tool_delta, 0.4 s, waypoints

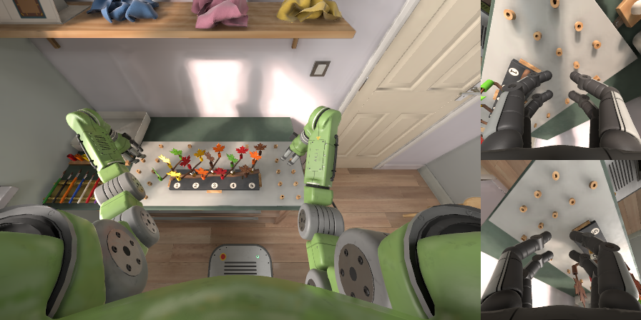R 223 603 408, -17 98 12, -59 0 -81, 27, tips 18 -22 147, 18 21 146, -18 21 147, -18 -21 146. L -495 643 445, 17 98 12, -59 0 81, 27, tips 19 21 147, 18 -22 147, -18 -21 147, -18 21 147. Base. Head 0 57. Camera 1626, 0 84 54, 100 0 0

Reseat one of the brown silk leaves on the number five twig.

R475505470496500487501t500500500i500500500m500500500r500500500 L500500500500500500501t500500500m500500500r500500500 B500500500 E500500
